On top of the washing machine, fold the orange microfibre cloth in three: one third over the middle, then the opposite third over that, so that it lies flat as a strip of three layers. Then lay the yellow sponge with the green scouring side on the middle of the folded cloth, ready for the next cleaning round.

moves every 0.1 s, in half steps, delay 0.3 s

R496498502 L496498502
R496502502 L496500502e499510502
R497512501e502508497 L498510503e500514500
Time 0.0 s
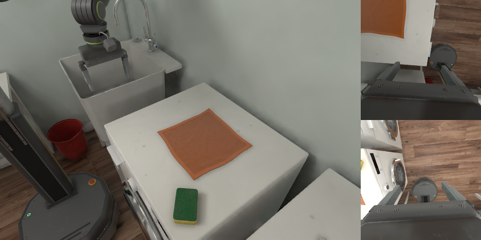C543 R403595279500600500417500444110e344567315 L438596399500600500417500444110e444515468

R496524500e502520497 L498522503e500528500
R496534500e502530497 L497532501e499544502
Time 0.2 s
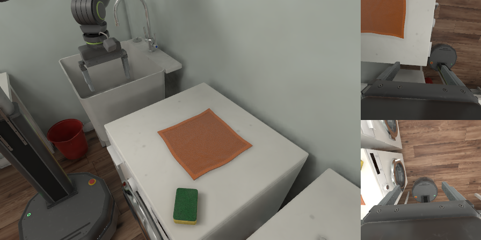C543 R403595280500600500417500444110e344567315 L438596399499600500417500444110e444516468

R497542501e501538498 L497542501e496570507
R496552502e500542500 L497552501e492598514
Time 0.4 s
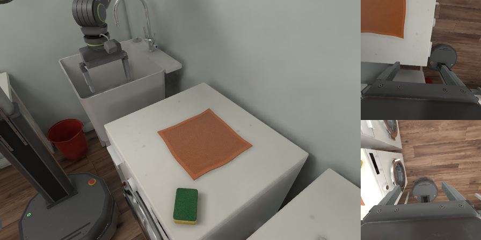C543 R403597279500600500417500444110e344568315 L438598400500600500417500444110e444517468

R496546502e501540498 L496546502e496574507
R496540502e501538498 L496540502e499554502
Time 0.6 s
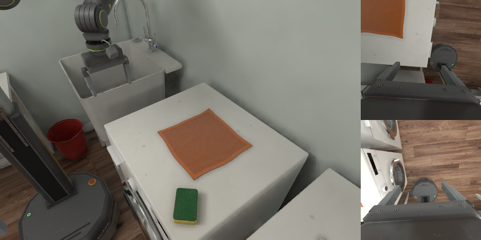C543 R403602279500600500417500444110e344572315 L438602399500600500417500444110e444521468

R497538501e502536497 L496538502e499548502
R496540500e502536497 L497538501e499548502
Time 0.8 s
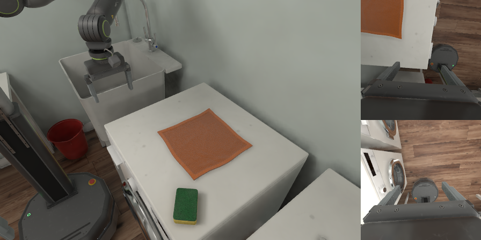C543 R403608279500600500417500444110e344577315 L438609399499600500417499444110e443531470

R497536501e502534497 L499534502e501536498
R497536501e502534497 L499536502e500540500
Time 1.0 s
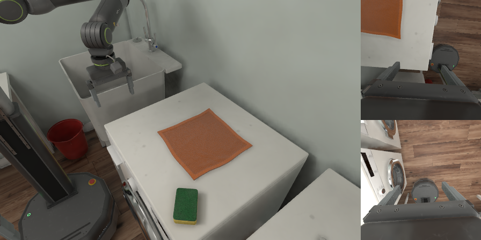C543 R403613280500600500417500444110e344582315 L438613400499600500417499444110e443536470

R496536502e502536497 L496536502e500544500
R496540502e501538498 L496540502e499552502
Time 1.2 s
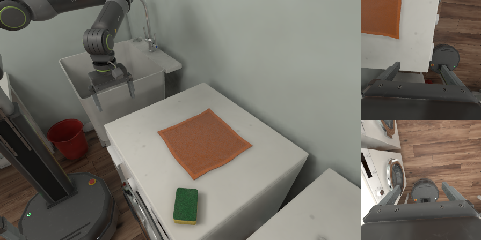C543 R403617279500600500417500444110e344587315 L438618399499600500417499444110e443541470

R497540501e501538498 L496540502e499552502
R496538500e502536497 L497538501e500544500
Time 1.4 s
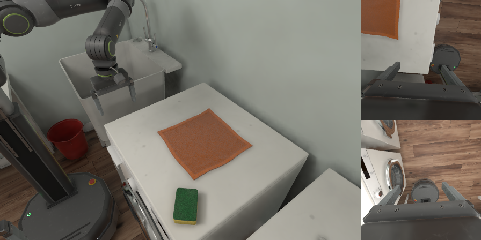C543 R403621279500600500417500444110e344591315 L438622399499600500417500444110e443545470

R496538500e502536497 L497536501e500542500
R497538501e501536498 L497536501e500544500
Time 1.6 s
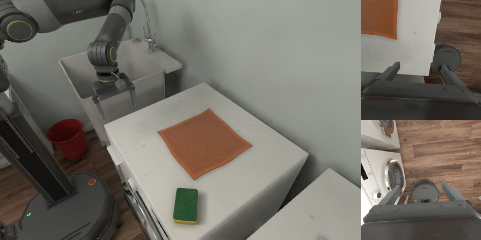C543 R403626280500600500417500444110e344596316 L438627400499600500417500444110e443550470

R497532501e502534497 L496532502e503520495
R497520501e503526495 L498520503e507488488
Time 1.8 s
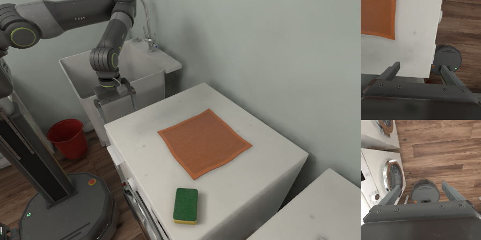C543 R403631279500600500417500444110e344600315 L438631399500600500417500444110e443555470

R497508501e502512497 L499508502e505490491
L496500502e500504500
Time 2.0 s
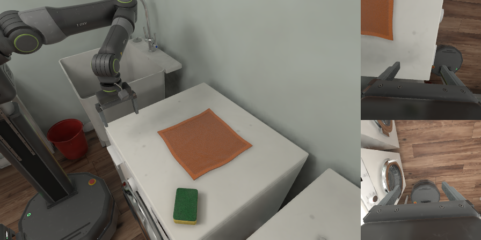C543 R403635279500600500417500444110e344605315 L438636399499600500417499444110e443559469

R496500502
hold
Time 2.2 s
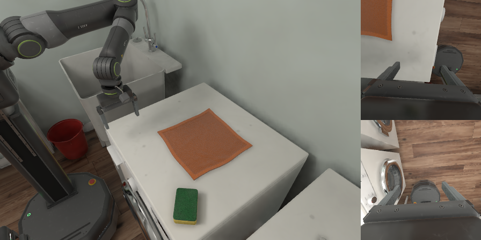C543 R403637279500600500417500444110e344608315 L438638399500600500417500444110e444557468

hold
L517504499495500497460
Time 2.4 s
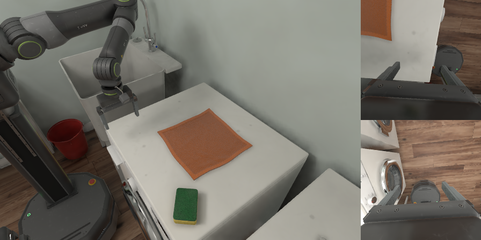C543 R403637279500600500417500444110e344609315 L438638399500600500417500444110e444557468

L539510493490502494460
L559518491486502489460
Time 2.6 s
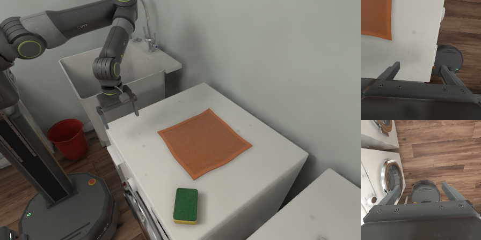C543 R403637280500600500417500444110e344609315 L438638400500600500417500444110e444557468

L574524489482502487460
L583526487481504486460
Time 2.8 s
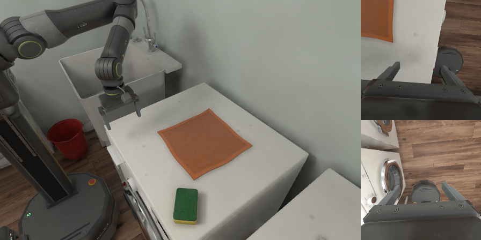C543 R403637280500600500417500444110e344609315 L441639399501600497417499444110e444555467

L584526488479504485460
L582526489478504487467
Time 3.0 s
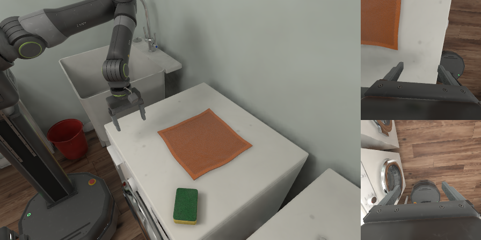C543 R403637279500600500417500444110e344609315 L449641397505599491416500445084e444552467

L576528487481504486500
L555530491486502489500
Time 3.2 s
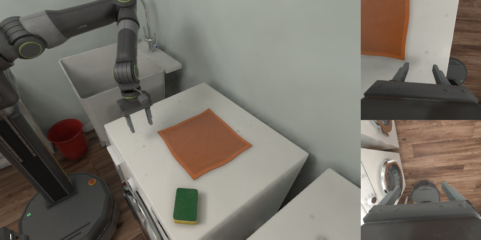C543 R403637279500600500417500444110e344609315 L459645396510598484416500446056e443557469

L531528495
L511516497497500498500
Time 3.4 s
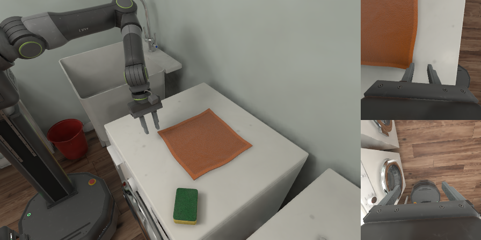C543 R403637280500600500417500444110e344609315 L468648394514596476415499448030e441563471

hold
hold
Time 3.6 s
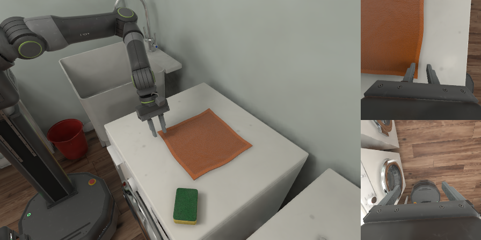C543 R403637280500600500417500444110e344609315 L473652394517594471414500448030e439572473

hold
hold
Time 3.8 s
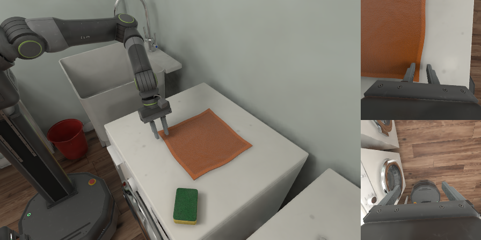C543 R403637280500600500417500444110e344609315 L475653393517594470414500448030e438577474

hold
L496496502
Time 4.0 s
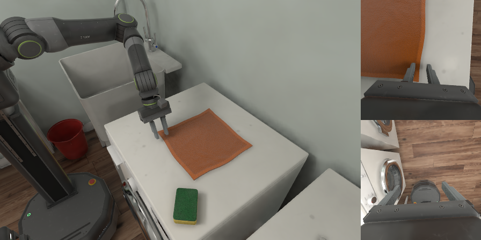C543 R403637279500600500417500444110e344609315 L474653393518594470414500448030e438577474

L493496503
hold
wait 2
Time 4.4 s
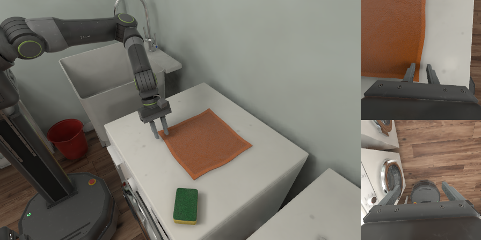C543 R403637279500600500417500444110e344609315 L474653393518594470414500448030e438577474

L497500501
L499504502
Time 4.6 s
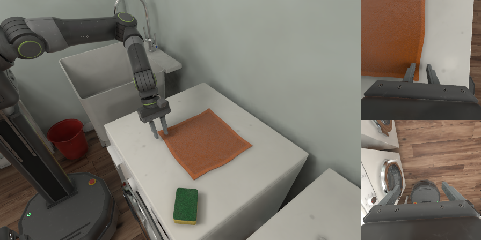C543 R403637279500600500417500444110e344609315 L474653393518594470414500448030e438577474

L499506502
L499508502
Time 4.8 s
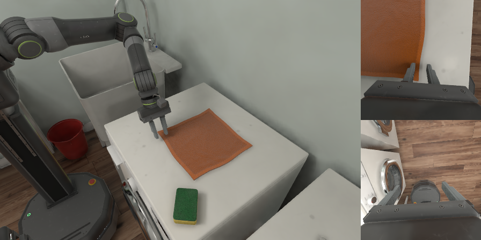C543 R403637279500600500417500444110e344609315 L474653393518594470414500448030e438577474

L498510503
L498508503
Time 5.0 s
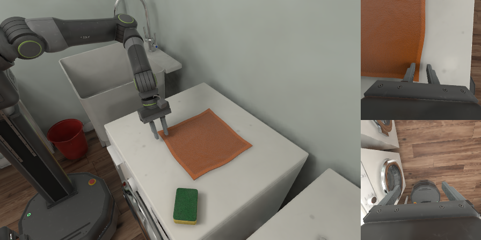C543 R403637279500600500417500444110e344609315 L474654393518594470414500448030e438578474

L499508502
L497508501
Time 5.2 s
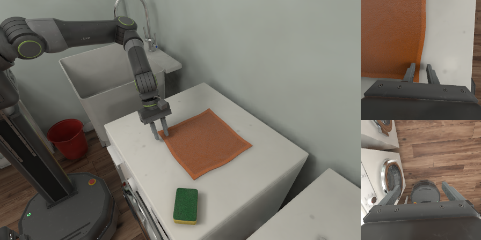C543 R403637279500600500417500444110e344609315 L474655393518594470414500448030e437580474

L496508500
L497510501
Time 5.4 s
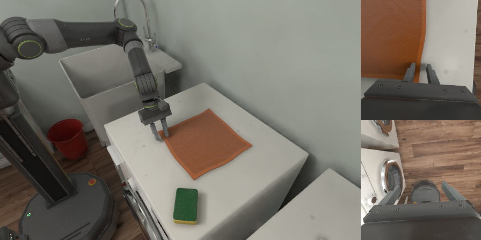C543 R403637280500600500417500444110e344609315 L474656394518594470414500448030e436582474

L497498501
hold
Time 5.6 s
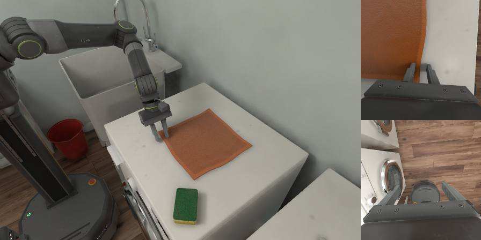C543 R403637280500600500417500444110e344609315 L474657394518594470414500448030e436584474

L499500502
hold
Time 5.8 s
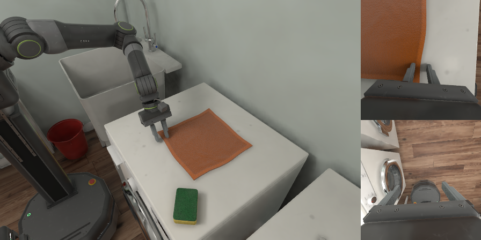C543 R402637280500600500417500444110e344609315 L474657394518594470414500448030e436585474

hold
hold
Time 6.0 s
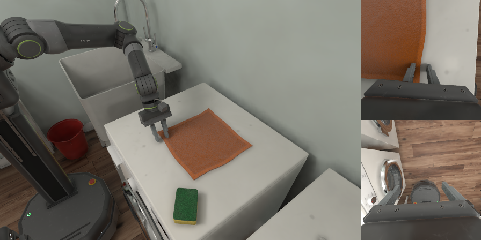C543 R403637279500600500417500444110e344609315 L474657393518594470414500448030e436585474

L501502503500500500492
L506504506500500500483
L508502507
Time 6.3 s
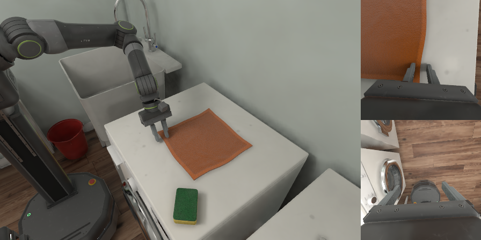C543 R403637279500600500417500444110e344609315 L474657393518594470414500448030e436584474

L508502507500500500474
L506502506
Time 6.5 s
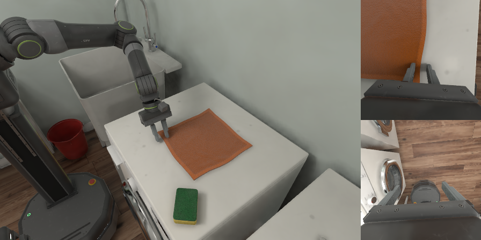C543 R403637279500600500417500444110e344609315 L475657394518594470414500448030e436585474

L505502508
hold
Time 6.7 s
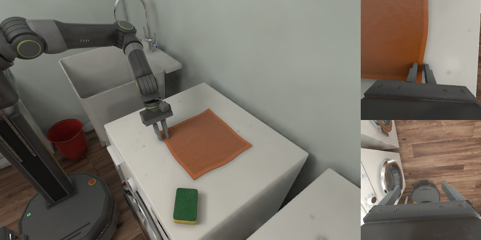C543 R402637280500600500417500444110e344609315 L476657394518594470414500448013e436584474

hold
hold
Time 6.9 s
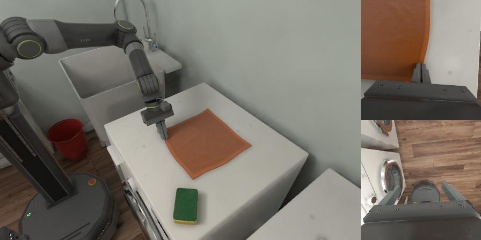C543 R403637280500600500417500444110e344609315 L477657395518594470414500448002e436584474

L505478508495500511500
L510452511489500522500
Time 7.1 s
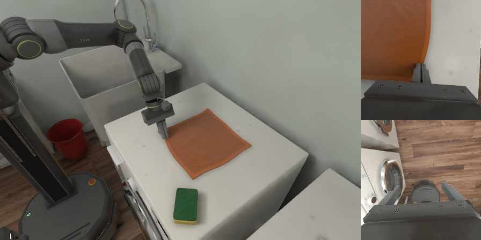C543 R403637279500600500417500444110e344609315 L477657395518594470414500449002e436583474

L519444511484500526500
L527450514483500527500
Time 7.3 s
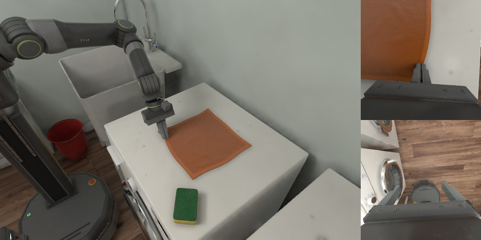C543 R403637279500600500417500444110e344609315 L477657395518594470414500449002e436583474

L537460520483500527500
L546472525482500526500
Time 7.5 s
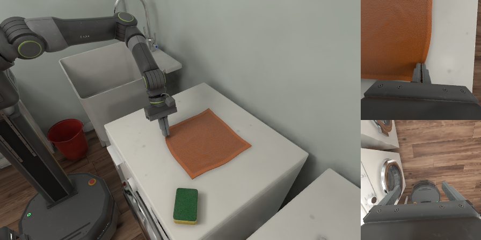C543 R403637280500600500417500444110e344609315 L479653396510594467415491449002e439573473

L553484532483500525500
L557492537487500522500
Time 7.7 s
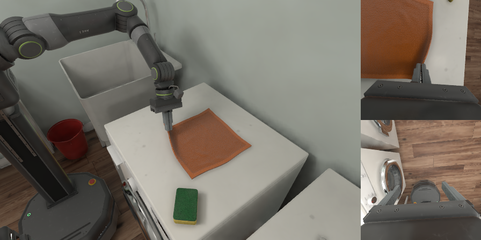C543 R403637279500600500417500444110e344609315 L482648398501592461416479449002e441565472

L558498540491500515500
L556504543494500510500
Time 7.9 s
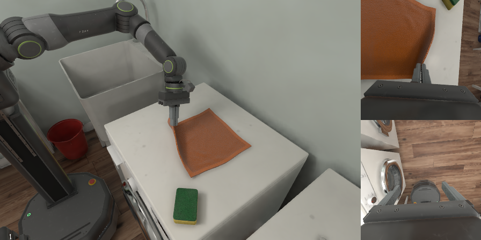C543 R403637279500600500417500444110e344609315 L488645400492589455419468451002e442568471

L550516544496498507500
L540528543498498508500
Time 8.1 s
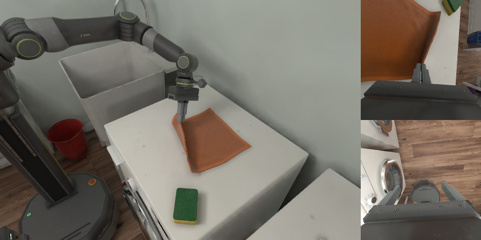C543 R403637280500600500417500444110e344609315 L495644404484585450422458453002e442577468

L513540533499500506500
L492546521500500504500
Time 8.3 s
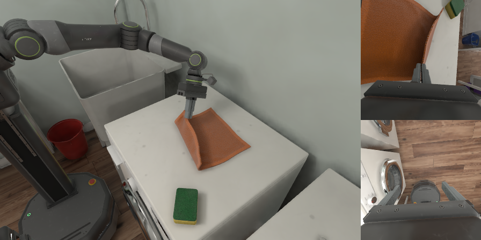C543 R403637280500600500417500444110e344609315 L502644409480583447424453455002e445583463

L487528513
L492506505500500500500
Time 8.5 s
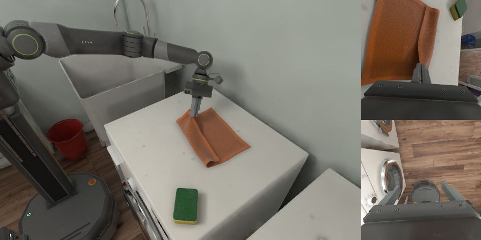C543 R403637279500600500417500444110e344609315 L507647414478581446426450456002e447589456

hold
L496498500
